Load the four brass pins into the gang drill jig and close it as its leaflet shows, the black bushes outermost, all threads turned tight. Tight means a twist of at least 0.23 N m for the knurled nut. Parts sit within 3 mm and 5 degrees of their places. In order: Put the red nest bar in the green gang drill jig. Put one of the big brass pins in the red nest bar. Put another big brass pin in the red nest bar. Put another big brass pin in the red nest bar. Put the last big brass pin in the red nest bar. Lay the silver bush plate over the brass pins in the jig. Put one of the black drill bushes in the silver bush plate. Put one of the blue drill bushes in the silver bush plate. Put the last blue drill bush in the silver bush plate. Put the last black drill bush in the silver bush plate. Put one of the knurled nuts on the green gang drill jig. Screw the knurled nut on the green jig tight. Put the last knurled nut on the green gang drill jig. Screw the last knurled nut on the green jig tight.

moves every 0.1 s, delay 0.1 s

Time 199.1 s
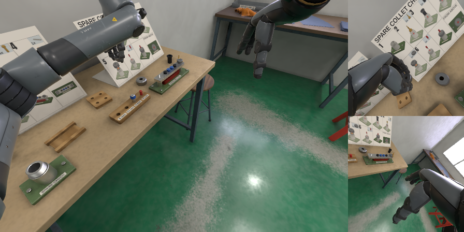C546 R544548340501600499506501600096t517487622i529606623m506607625r482607621e611544279 L447577401499600498574500433023t517474623i525433624m506435624r486457556e415552312

L553511518500495500500e555495517
L553512517500495500500
L551517510500495500500
L547519501501495500500
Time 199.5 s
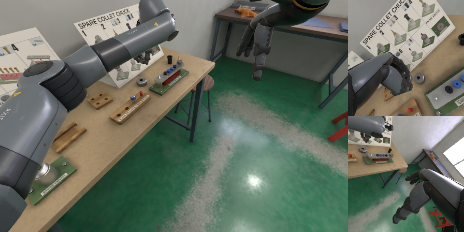C546 R544550340501600499507501600096t517487622i529606623m506607625r482607621e611544279 L469584407498600497579499439023t517474623i525433624m506435624r486457556e440552317

L535519492501496500500t502491499
L521516487500497500500
L509510491500498499500
L502503497
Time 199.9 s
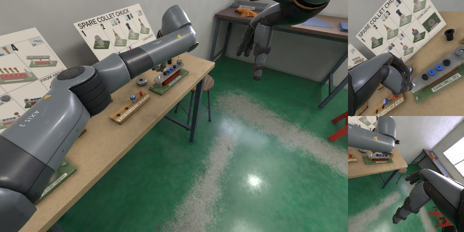C546 R544550340501600499506501600096t517487622i529606623m506607625r482607621e611544279 L480590404498600497582500442023t518474624i525433624m506435624r486457556e447555317

hold
hold
L500507497
L500513494500500501500
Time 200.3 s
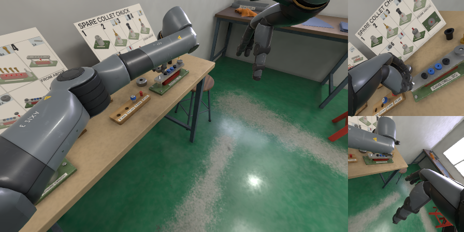C546 R544550340500600499506501600096t517487622i529606623m506607625r482607621e611544279 L480591403499600498582499443023t518474624i525433625m506436624r486457556e446556317

L499511496
L498505499t500491498
L498503499
L498503499
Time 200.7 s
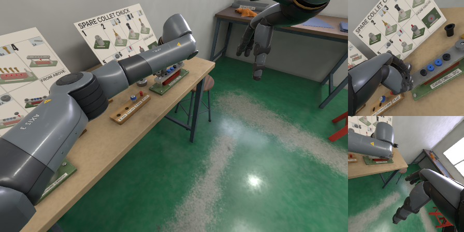C546 R544550340501600499506501600096t517487622i529606623m506607625r482607621e611544279 L480595402498600498582500443023t518474624i525433624m506436624r486457556e445558317

L499503500
L499503500
hold
hold
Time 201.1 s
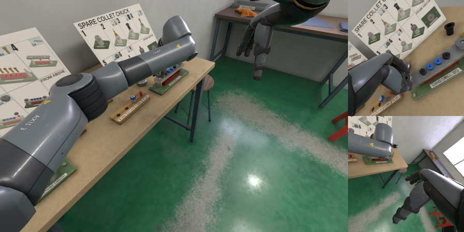C546 R544550340500600499506501600096t517487622i529606623m506607625r482607621e611544279 L480596402498600498582500443023t517474624i525433624m506436624r486457556e444559317

hold
L499503500
L499505500t499493499i500504499m500503499
R499500500 Lt500498500i500501500m500501500
Lt500501500i500499500m500499500
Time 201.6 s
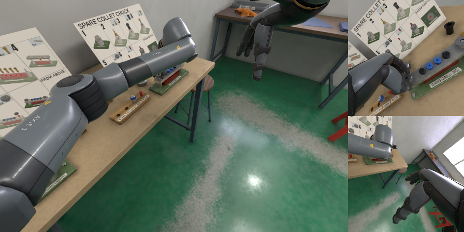C546 R544550340500600499506501600096t517487622i529606623m506607625r482607621e611544279 L480597402498600498582500443023t517475624i525434624m506436624r486457556e444559317

Li500498500m500498500
L499502500t500501500i500497500m500497500
L500501500t500501499i500497500m500496500
Lt500502499
Lm500498500
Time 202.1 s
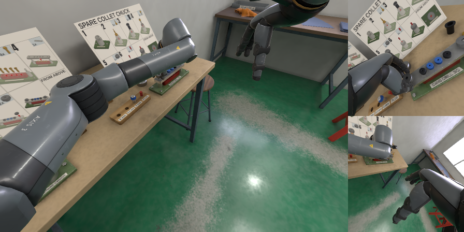C546 R544550341501600499506501600096t517487622i529606623m506607625r482607621e611544279 L480597402498600498582500443029t517477624i526431625m506433624r486457556e444560317

hold
Lt500500501m500498500r500501502
Lt500499500m500498500r500501505
Lt500499500r500501505
Lr500501505
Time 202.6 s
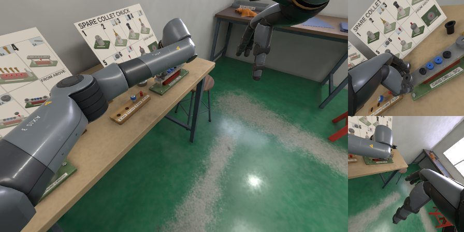C546 R544550341501600499506501600096t517487622i529606623m506607625r482607621e611544279 L480597402498600498582500443032t517478624i526430624m506430624r487458558e444560317

L500499498i500499500m500499500r500501505e496496500
L501498486501501499500r500501504
L503496479502500499500r500501503
L511497496502500499500i500502500
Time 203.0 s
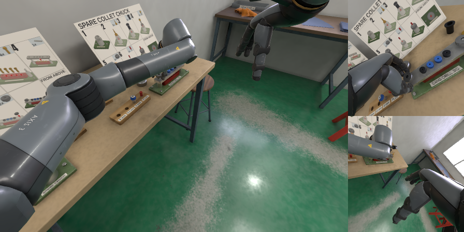C546 R544550340500600499506501600096t517487622i529606623m506607625r482607621e611544279 L480597400499600498582500442033t517478623i526427625m506429624r487459565e440560317

L522499520500500499500i499506499e541487501
R503500500 L519499530i499508499e549480498
L499498528501501500500i499508499
L481498515i500501500m500506499
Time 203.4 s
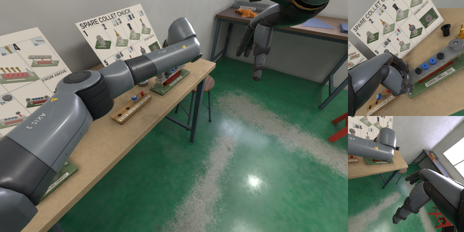C546 R545550341501600499507501600096t517487622i529606623m506607625r482607621e611544279 L485597405500600499582499443035t517478623i526429624m506424625r487460566e451556317

L473499493i500499500
L474500477m500501500r500500501
R497499499 L482500471t497498500i500499500
L500500473t495492499
